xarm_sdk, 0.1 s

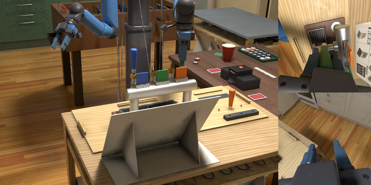R 392 -478 292, 63 -44 -64, -58 -82 0, 42. L 676 62 311, -1 0 -100, 99 -17 -1, 29. Base. Camera 2181 -390 838, -90 16 -41, 17 99 1
right.set_servo_cartesian([391.7, -478.3, 292.2, -179.7, -50.0, -35.5])
right.set_gripper_position(376)
left.set_servo_cartesian([676.5, 62.3, 310.6, -179.5, 0.0, 80.1])
left.set_gripper_position(265)
base.move(0.0, 0.0, 0.0)

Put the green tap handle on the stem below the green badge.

right.set_servo_cartesian([391.5, -478.2, 292.3, -179.7, -50.1, -35.5])
left.set_servo_cartesian([682.8, 17.6, 328.1, -179.8, 0.1, 85.5])
left.set_gripper_position(2)
base.move(0.1, -0.1, 0.0)
